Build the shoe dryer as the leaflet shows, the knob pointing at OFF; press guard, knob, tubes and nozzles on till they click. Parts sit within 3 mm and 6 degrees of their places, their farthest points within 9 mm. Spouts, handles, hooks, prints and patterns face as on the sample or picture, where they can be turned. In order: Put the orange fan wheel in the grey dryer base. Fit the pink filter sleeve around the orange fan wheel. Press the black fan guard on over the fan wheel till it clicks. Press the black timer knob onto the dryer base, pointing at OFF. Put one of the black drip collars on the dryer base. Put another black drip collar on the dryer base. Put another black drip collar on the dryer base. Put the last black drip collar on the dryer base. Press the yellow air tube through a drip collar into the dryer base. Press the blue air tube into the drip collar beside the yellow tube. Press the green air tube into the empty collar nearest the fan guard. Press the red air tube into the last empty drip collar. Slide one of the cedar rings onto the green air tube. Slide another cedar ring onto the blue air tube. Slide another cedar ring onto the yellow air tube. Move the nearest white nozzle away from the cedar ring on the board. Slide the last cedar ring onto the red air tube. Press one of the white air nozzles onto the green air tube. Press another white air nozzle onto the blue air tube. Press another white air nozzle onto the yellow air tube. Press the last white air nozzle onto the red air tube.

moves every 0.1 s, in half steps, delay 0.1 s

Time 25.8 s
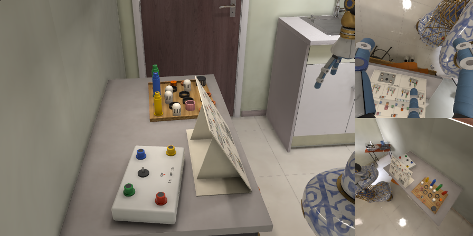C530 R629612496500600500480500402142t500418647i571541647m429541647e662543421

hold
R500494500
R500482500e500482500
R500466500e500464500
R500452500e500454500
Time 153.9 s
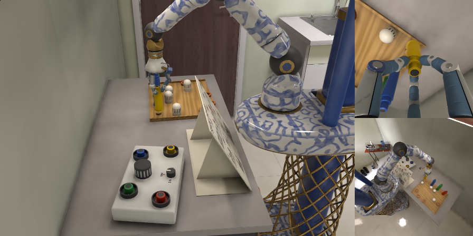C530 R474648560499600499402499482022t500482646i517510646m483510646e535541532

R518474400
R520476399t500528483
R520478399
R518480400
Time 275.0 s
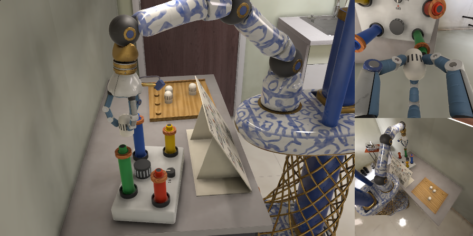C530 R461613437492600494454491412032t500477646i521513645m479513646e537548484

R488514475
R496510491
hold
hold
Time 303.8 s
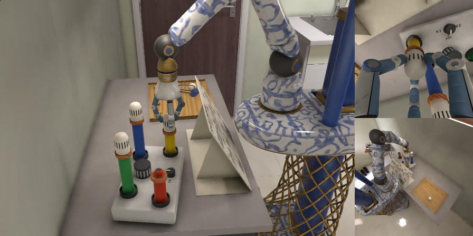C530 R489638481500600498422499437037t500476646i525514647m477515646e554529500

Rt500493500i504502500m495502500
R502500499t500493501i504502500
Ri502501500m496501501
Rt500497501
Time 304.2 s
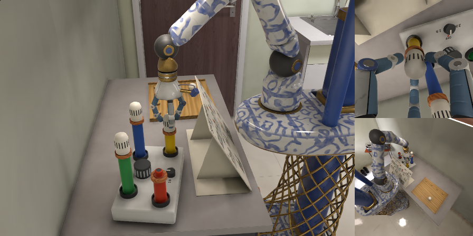C530 R489638481500600498422499437047t500469646i528516646m474517646e554529500

R500492500
R500476500
R499456503
R500440506i500500501m499500500
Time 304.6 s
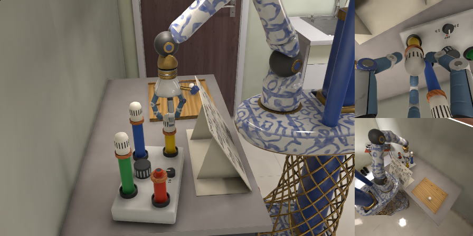C530 R489634481500600498422499437049t500468647i528516646m472517646e556528500

R499438524
R499450552
R498472581
R499492600
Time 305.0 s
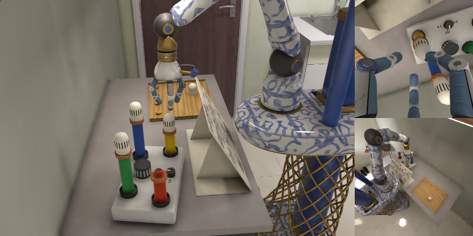C530 R489623489499600498423498437049t500468647i528516647m472517646e561525505

R500508608500498500500
R499518610
R499524610
R500528608502500499500
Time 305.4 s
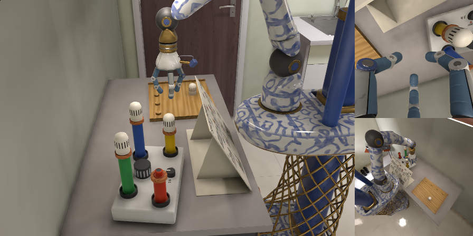C530 R489625511499600497423498436049t500468647i528516647m472517646e562524511

R503530609
R504528606502498499500
R507528607
R511528606e473512524
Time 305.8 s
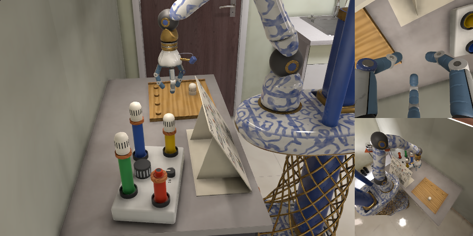C530 R489631534500600498424498435049t500468647i528516647m472517646e557525517

R515530606
R516530608
R519530607502498499500
R522528603
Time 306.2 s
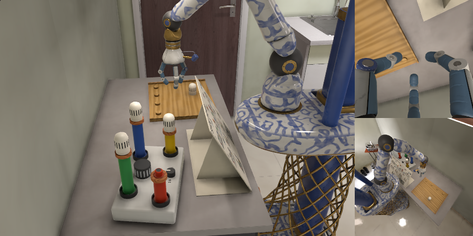C530 R492637557500600498424498435049t500468647i528516647m472517646e551528524

R525528604
R527530603
R531530602503500501500
R532528601
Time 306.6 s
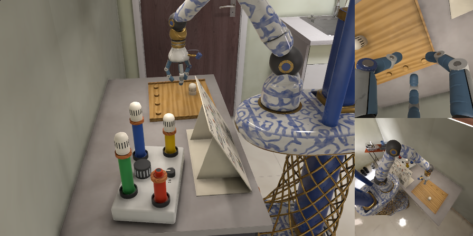C530 R497644579500600498424498434049t500468647i528516647m472517646e546533534

R535530602502498499500
R536532600
R536534600
R535534598
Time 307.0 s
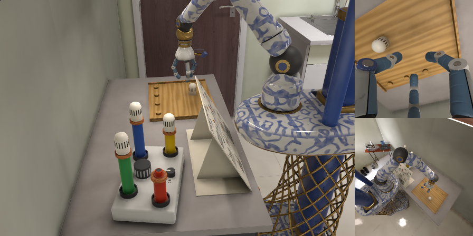C530 R504651601500600498425499434049t500468647i528516647m472517646e544539547

R533538592e491544558
R529540581
R522538560
R514532535
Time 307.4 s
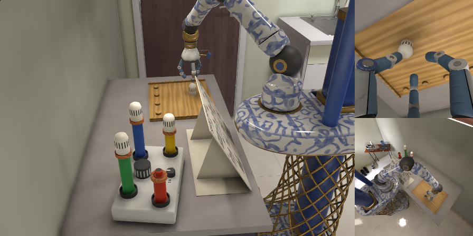C530 R511659620500600498425499434049t500468647i528516647m472517646e542548560

R506522515
R500510504
hold
hold
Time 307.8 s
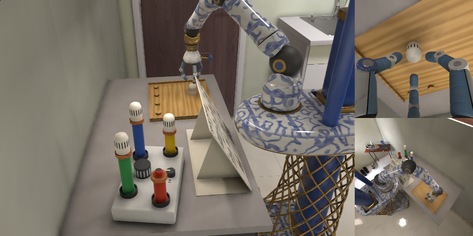C530 R512663623500600499425499434049t500468647i528516647m472517646e542552564

hold
R500514500
R502530499503500501500
R500546500
R499552498
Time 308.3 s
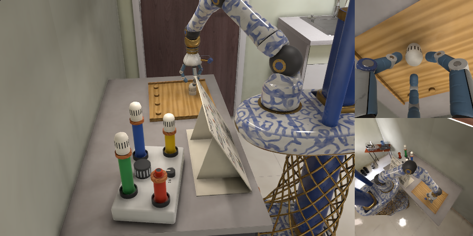C530 R512667623499600500425499434049t500468647i528516647m472517646e541554565

R500546500
R500528500
R502512499
hold
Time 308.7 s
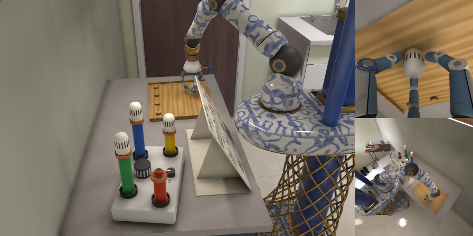C530 R512675623499600500425499434049t500468647i528516647m472517646e539558568

R500500500
hold
Rt500503500i497498500m502499500
Rt500505500i495497500m504497500
Rt500505500i495497500
Rt500505500i495497500m504497500
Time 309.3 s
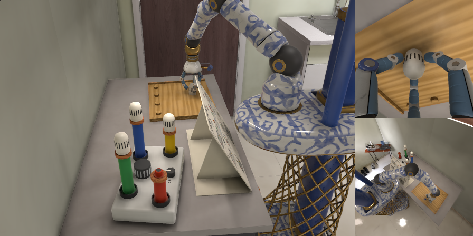C530 R512676623499600500425499434043t500471647i525514647m474515646e539559568

Rt500505500i495497500m504498500
Rt500505500i495497500m504498500
Rt500501500i498499499m501500500
Rt500512495i484491492m515491493
Rt500523488i470483481m529483483
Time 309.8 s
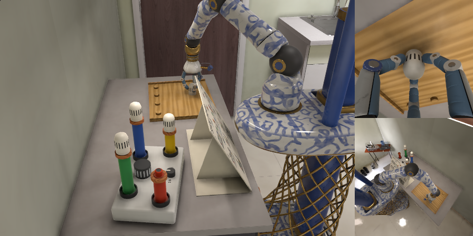C530 R512675623499600500425499434036t500475647i522513648m476514647e539559568

Rt500531482i462478471m537478473
R500496500
R500484500t500524487i469482479m531482480
R499468498t500520490i473484483m527485484
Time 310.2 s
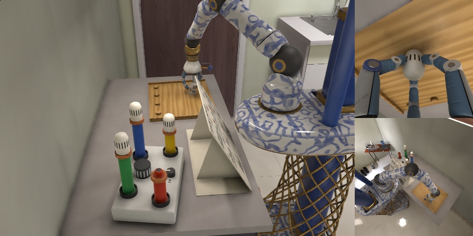C530 R512675623499600500425499434032t500477646i520512646m478513646e539558568

R496442491
R495422483500498500500
R491410467t500522489i472483481m529484482
R488408449497496499500t500525487i468481478m532482479
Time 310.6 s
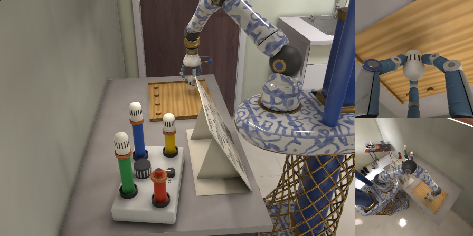C530 R511664621499600500425499433033t500477646i520512646m478513646e542551564

R481416432497496499500t500528485i465480474m535480475e514444434
R477426421499494498500t500529483i464479472m536479473
R473438412499494498500
R473448407497492499500t500529484
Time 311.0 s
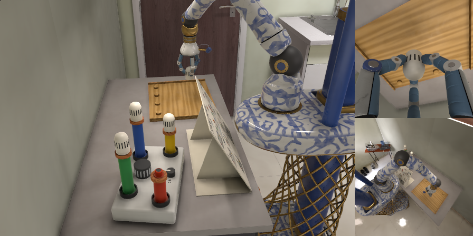C530 R508646608499600500428499431032t500477646i520512646m478513646e546539550

R474458405498492501500
R472464399500492500500
R471470397499490498500
R469474396497490499500
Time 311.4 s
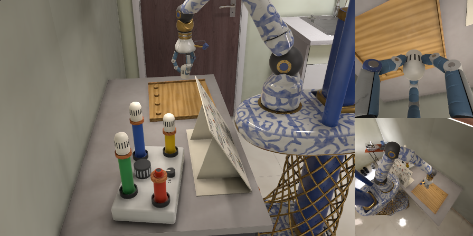C530 R502637587499600500432500427032t500477645i520512646m478513646e551531537

R471478395498492501500
R472480395498492501500
R472480395499490498500t500523488i469482479m531482480
R473480397499490498500t500521490i471484482m529483483
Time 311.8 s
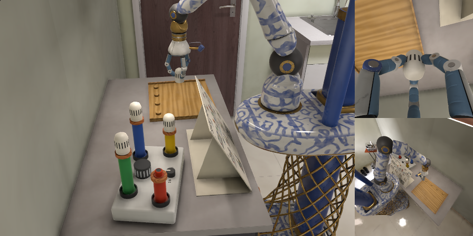C530 R497632565499600500437499423032t500477645i520512646m478513646e556526528

R477480395498490501500t500520491i473485483m527484484
R479480394498492501500
R478480392498492501500t500522489i471483481m529484482
R479480394498490501500t500521490i473485483m527485484
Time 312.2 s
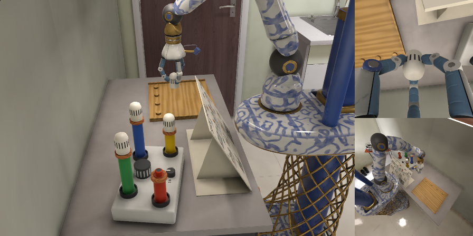C530 R492628542500600500442500419033t500476646i520512646m478513646e559524521

R483480395499490498500
R485480394499490498500t500522489i471484482m529484482
R484482392498492501500t500521490i473485483m527485484
R485482394498492501500
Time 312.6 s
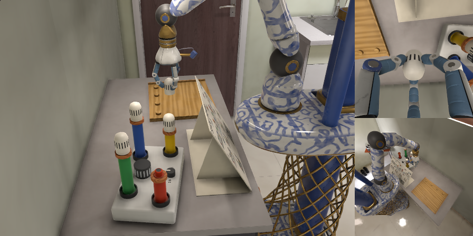C530 R488623520500600500448500415032t500476646i520512646m478513646e561524515

R488480395498490501500
R489480394498490501500t500522489i471484482m529484482
R492480391498492501500t500521490i473485483m527485483e492508464
R492480391500492500500
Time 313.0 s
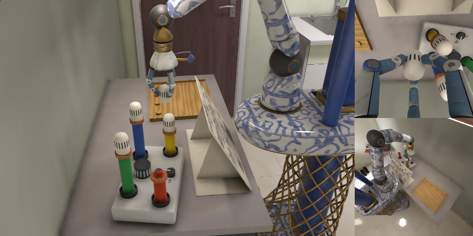C530 R486619497500600500454500411032t500476646i520512646m478513646e560525510

R494480390500490500500
R496482394497490499500
R495482392497492499500m527485484
R496484394498492501500t500522489i471484482m529484482
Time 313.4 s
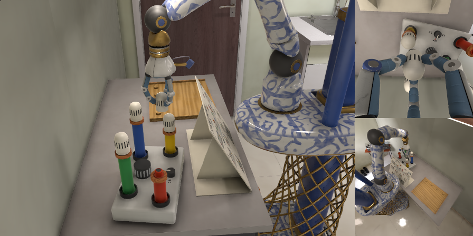C530 R485615473500600500460500408033t500476646i520512646m478513646e557527502

R497488391498492501500t500521490i472484483m528484483
R499494390498492501500i473485483m527485484
R496502389500494500500t500522489i471484482m529484482
R497510391500494500500t500525487i468482478m532482479
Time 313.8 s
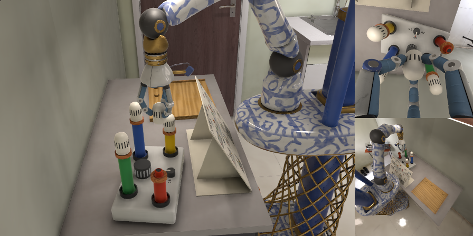C530 R484613450501600500465500406032t500476646i520512646m478513646e552532493

R497524396498496501500t500528485i465480475m535480475
R497540406t500529483i464479472m536479473
R497556430t500529484
R499564455i464480473
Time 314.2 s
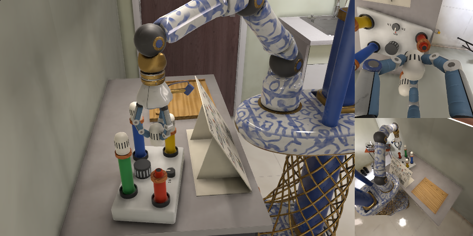C530 R484618428501600500468500405032t500477646i520511646m478513646e545543480

R500556478
R500538494
R500518500t500526486i466481476m534481476
R499506503t500521490i473484483m528484483
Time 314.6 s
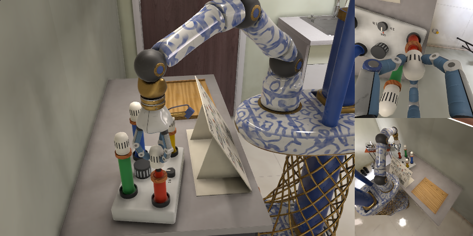C530 R484629422501600500468500405032t500477646i520512646m478513646e542548475

Rt500520491i473485484m527485484
hold
hold
R500498500500498500500
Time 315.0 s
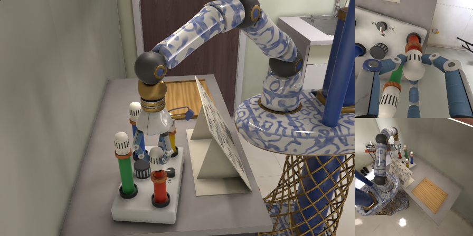C530 R483630422501600499468500405033t500476646i520512646m478513646e542548476

R503504501
R505516502501500502500
R503522503
R501522502
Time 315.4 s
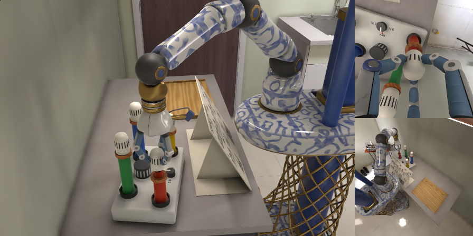C530 R484631422500600500468500405033t500476646i520512646m478513646e543548476

R500522500
R500524500
R502526499
R500528500t500524488i470483480m531483480
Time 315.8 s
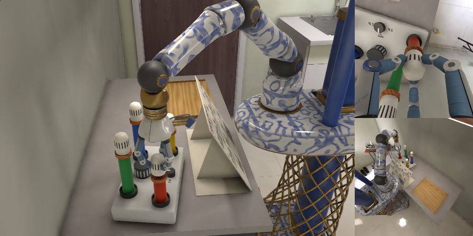C530 R484636422500600500468500405033t500476646i520511646m478513646e542549475

R500528500t500526486i467481477m533481477
R500534500t500530483i464479472m536480475
R500530500
Rt500529484i464480473
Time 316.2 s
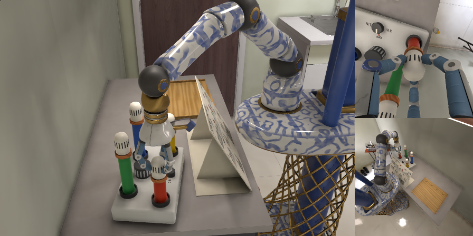C530 R484638422499600499468499405032t500477645i520511646m478513645e542550474

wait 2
R500518500
R500508500e504502494
R500500500
R500494500
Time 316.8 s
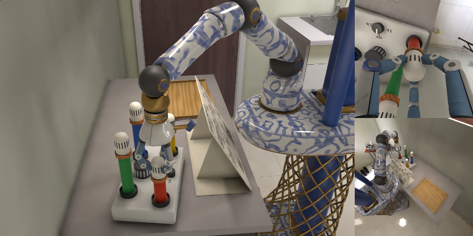C530 R484638423499600499468499405032t500477645i520512645m478513645e542550474

R500492500
Rt500524488i469482480m530482481
Rt500523488i470483480
Rt500526486i467481476m533481478
R500494500t500522490i472484483m527484484
Rt500508497i490494496m510494496
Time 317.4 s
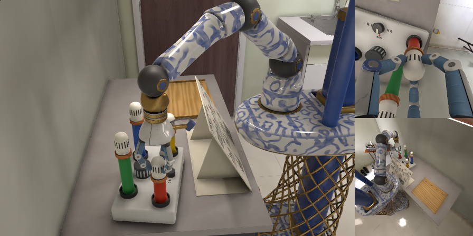C530 R484638422500600500468500405032t500477645i520511646m478513646e542550474

Rt500499500i500501500m499500500
Rt500499500i501501500m499501500
Rt500499500i501501500m499501500
Rt500499499i501501499m499501499
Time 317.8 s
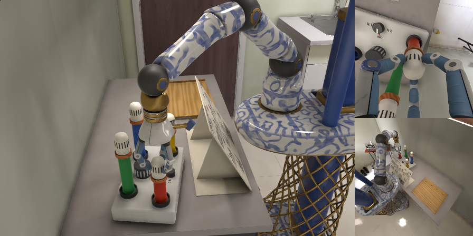C530 R484637422500600500468500405037t500474646i522513647m476514646e542550474

Rt500496499i505503499m496502499
Rt500494500m496502500
hold
Ri502501501m499501501
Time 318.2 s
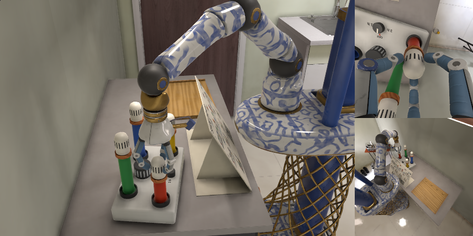C530 R484637422500600500468500405046t500470646i526515646m473516646e542550474

R500498500i501501501
R500486500
R500470500
R501446502
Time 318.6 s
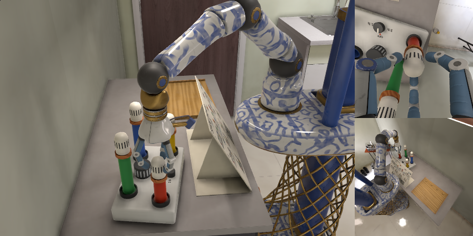C530 R484635422500600500468499405049t500468646i528516647m472516647e543549474

R503426501
R507410506
R513402510
R523404521
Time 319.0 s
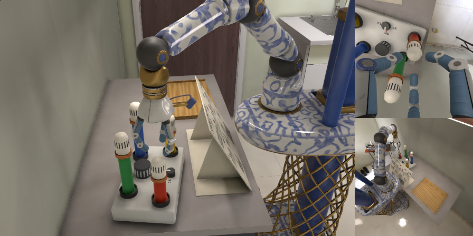C530 R485619423500600499468499405049t500468646i528516647m472516647e545545477

R537410533
R550426544501500497500
R560442553
R558466552
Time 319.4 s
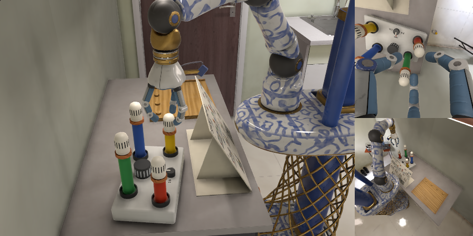C530 R493601431500600499468499405049t500468646i528516647m472516647e553536484

R551484546
R534504530
R516516513
R506516504
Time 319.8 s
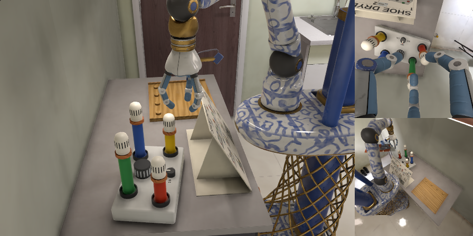C530 R503599439500600499468499405049t500468646i528516647m472516647e563527493

hold
hold
hold
hold
